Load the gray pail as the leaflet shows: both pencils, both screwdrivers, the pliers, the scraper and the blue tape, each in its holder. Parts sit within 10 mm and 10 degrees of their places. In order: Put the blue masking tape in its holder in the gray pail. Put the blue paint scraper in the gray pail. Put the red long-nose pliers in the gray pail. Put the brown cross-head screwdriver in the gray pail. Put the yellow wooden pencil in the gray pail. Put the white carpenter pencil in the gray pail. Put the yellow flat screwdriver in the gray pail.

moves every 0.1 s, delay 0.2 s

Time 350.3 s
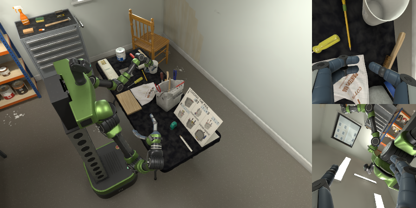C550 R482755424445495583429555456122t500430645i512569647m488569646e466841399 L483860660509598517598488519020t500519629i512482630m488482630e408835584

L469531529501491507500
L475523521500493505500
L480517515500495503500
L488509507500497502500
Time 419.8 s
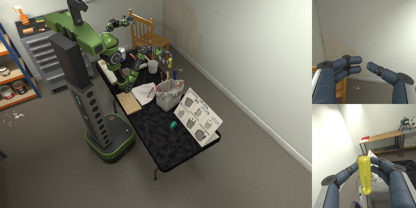C550 R528763581567517428426517435024t500480644i512521646m488521646e434817565 L441784784581496559559502419009t500514629i512488630m488488631e357794684

R521494457485514504500
R520501463488511504500
R518509470491508503500
R513517479495505501500
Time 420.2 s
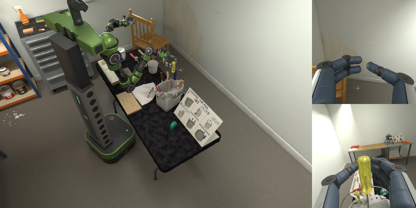C550 R535761566553506415415503447024t500480645i512521646m488521646e439817565 L441784784581497559559502419009t500514629i512488630m488488631e357794684

R509523486
R504525492499500500500
R502522494
R501514496
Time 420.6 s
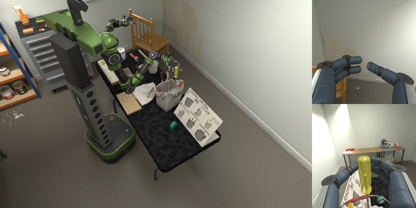C550 R539768561549502413413500451024t500480645i512521646m488521646e437817562 L441784784581497559559502419009t500514629i512488630m488488631e357794684

hold
hold
hold
R499503499
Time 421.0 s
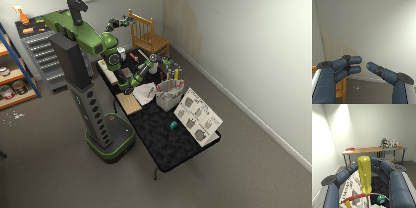C550 R539772560549502413413500451024t500480645i512521646m488521646e435818560 L441784784581497559559502419009t500514629i512488630m488488631e357794684

R498505499499499500500
R498506499
hold
hold
hold
